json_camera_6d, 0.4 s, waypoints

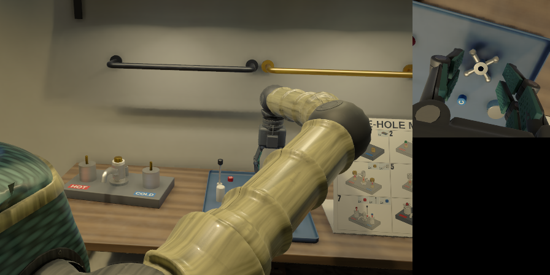R 198 106 1287, -2 95 30, 99 6 -11, 61. Base. Camera 536, 2 -95 -30
{"arm": {"position": [0.198, 0.106, 1.287], "rotation": [0.118, -0.299, 0.947, 0.993, 0.059, -0.106], "gripper": 0.061}, "base": [0.000, 0.000, 0.000]}

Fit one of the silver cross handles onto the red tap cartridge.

{"arm": {"position": [0.197, 0.126, 1.294], "rotation": [0.127, -0.295, 0.947, 0.992, 0.061, -0.114], "gripper": 0.061}, "base": [0.000, 0.000, 0.000]}
